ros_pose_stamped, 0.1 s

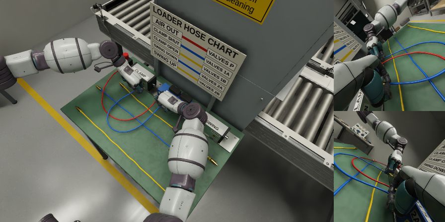R 880 8 892, 12 40 -91, 7 91 41, 0, tips 23 49 133, 28 65 135, 9 56 78. L 860 167 894, 13 -9 -99, -11 99 -11, 0, tips 20 -47 133, 28 -65 137, 8 -56 78. Base. Camera 461 -324 1746, 42 29 -86, 65 -76 6
right_pose: {position: {x: 0.8799, y: 0.0084, z: 0.8918}, orientation: {x: 0.050, y: 0.975, z: 0.210, w: 0.053}}
right_gripper: {position: 0.0000}
right_thumb: {thumb_x: 0.0232, thumb_y: 0.0491, thumb_z: 0.1332}
right_index: {index_x: 0.0278, index_y: 0.0649, index_z: 0.1353}
right_middle: {middle_x: 0.0087, middle_y: 0.0562, middle_z: 0.0782}
left_pose: {position: {x: 0.8597, y: 0.1671, z: 0.8938}, orientation: {x: -0.060, y: 0.995, z: -0.051, w: 0.060}}
left_gripper: {position: 0.0000}
left_thumb: {thumb_x: 0.0200, thumb_y: -0.0472, thumb_z: 0.1331}
left_index: {index_x: 0.0278, index_y: -0.0647, index_z: 0.1368}
left_middle: {middle_x: 0.0085, middle_y: -0.0563, middle_z: 0.0783}
base: {forward: 0.0000, left: 0.0000, turn_left: 0.000}

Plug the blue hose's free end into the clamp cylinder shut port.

right_pose: {position: {x: 0.8837, y: 0.0080, z: 0.8923}, orientation: {x: 0.050, y: 0.975, z: 0.210, w: 0.053}}
right_thumb: {thumb_x: 0.0272, thumb_y: 0.0690, thumb_z: 0.1215}
right_index: {index_x: 0.0318, index_y: 0.0474, index_z: 0.1236}
right_middle: {middle_x: 0.0088, middle_y: 0.0561, middle_z: 0.0783}
left_pose: {position: {x: 0.8606, y: 0.1672, z: 0.8928}, orientation: {x: -0.060, y: 0.995, z: -0.051, w: 0.060}}
left_thumb: {thumb_x: 0.0254, thumb_y: -0.0567, thumb_z: 0.1292}
left_index: {index_x: 0.0303, index_y: -0.0536, index_z: 0.1296}
left_middle: {middle_x: 0.0085, middle_y: -0.0563, middle_z: 0.0784}
